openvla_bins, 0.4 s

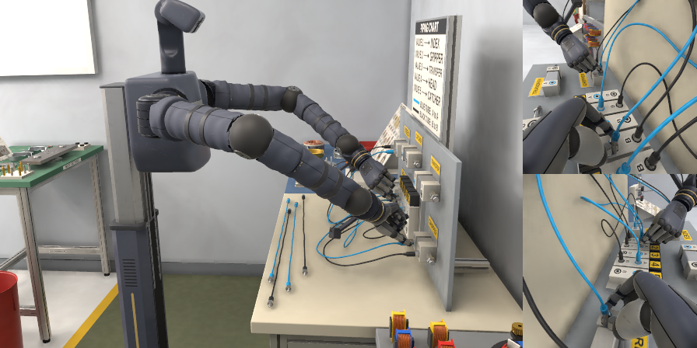R 371 174 1324, 75 66 8, 13 -26 96, 0, tips 13 39 124, 17 58 126, 6 45 63, -10 43 56, -22 42 51. L 399 73 1557, 76 64 6, 15 -26 95, 0, tips 12 -37 124, 17 -57 127, 7 -45 63, -10 -43 56, -22 -41 51. Base. Camera 604, -3 -97 -26

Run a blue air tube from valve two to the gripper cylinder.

122 128 129 128 116 114 6 125 105 137 124 152 138 128 128 128 128 128 128 128 128 128 122 129 129 127 137 127 6 123 151 137 124 103 139 128 128 128 128 128 128 128 128 128 128 128 128
